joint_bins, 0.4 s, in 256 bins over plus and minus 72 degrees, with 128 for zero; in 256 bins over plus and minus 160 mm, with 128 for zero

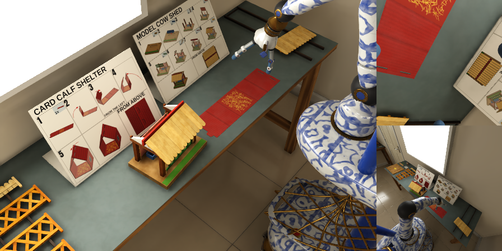R joints 4 12 1 124 9 24 -10, 505 -6 155, 36 5 -93, 93 -1 36, 142, tips 0 -82 147, 71 41 147, -71 41 147. Torso joints 514. Base. Camera -174 1122 1207, 44 -49 -75, -74 -67 0

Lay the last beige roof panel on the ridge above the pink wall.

148 143 125 109 133 143 104 255 128 128 128 128 128 128 128 128 128 128 128 128 128
